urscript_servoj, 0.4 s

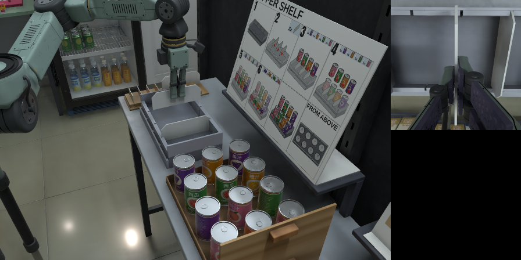R joints -69 107 78 111 70 95 -46, 657 75 146, 0 1 -100, 0 -100 -1, 2. Torso joints 618. Base. Camera 385 -776 655, 29 75 -59, 93 -37 -1
servoj([-1.1961, 1.8646, 1.3539, 1.9454, 1.2244, 1.6609, -0.7972])
rq_move(251)
set_torso([0.618])
set_base([0.000, 0.000, 0.0000])

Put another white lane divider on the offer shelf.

servoj([-1.1923, 1.8470, 1.3749, 1.9708, 1.2378, 1.6373, -0.8194])
rq_move(255)
set_base([0.000, 0.000, 0.0001])
